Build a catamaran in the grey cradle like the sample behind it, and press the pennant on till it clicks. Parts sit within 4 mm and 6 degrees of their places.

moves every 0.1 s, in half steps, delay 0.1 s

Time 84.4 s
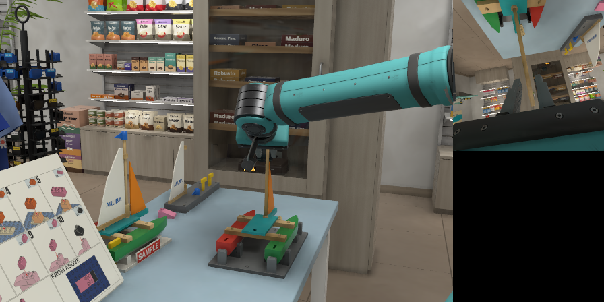C511 R522553545516557581402500519024

R446374544500504500500
R436384568500506500508
R422416588500508500500
R409450600500508500500
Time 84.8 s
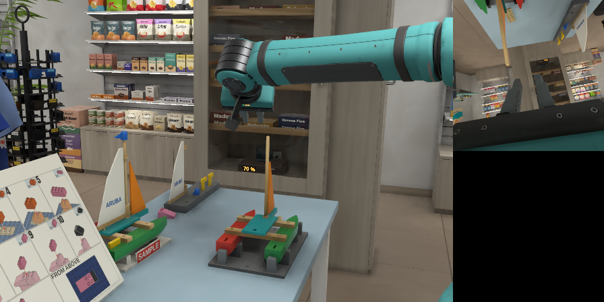C511 R510530554518557580403500523032

R400488608502506499500
R399514608503506501500
R399536605503506501500
R398550602501506502500
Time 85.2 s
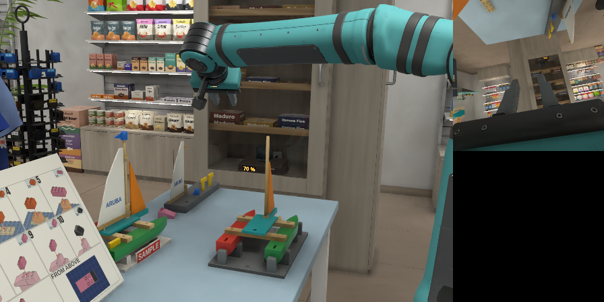C511 R492531573522557579404500527032

R399558599500506500500
R401560597500508500500
R402564591
R402570588503506501500
